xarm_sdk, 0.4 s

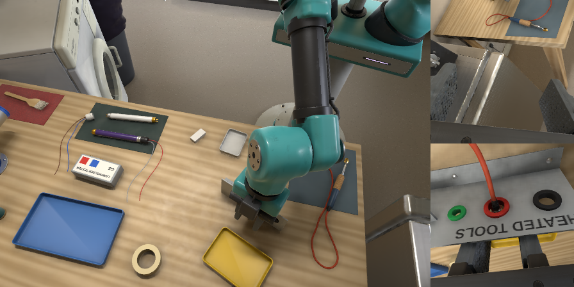R 841 -73 58, 26 -4 -96, 17 99 0, 32. L 483 302 206, 70 -55 -45, -69 -38 -62, 94. Camera 1039 -56 628, -49 -23 -84, -41 91 -1
right.set_servo_cartesian([840.8, -73.3, 57.7, 179.8, 15.5, 170.2])
right.set_gripper_position(285)
left.set_servo_cartesian([483.2, 302.1, 205.7, -125.9, -40.6, -102.9])
left.set_gripper_position(850)

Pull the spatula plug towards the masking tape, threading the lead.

right.set_servo_cartesian([841.8, -73.4, 52.7, 179.8, 15.6, 170.2])
left.set_servo_cartesian([483.1, 302.3, 205.7, -125.9, -40.6, -102.9])
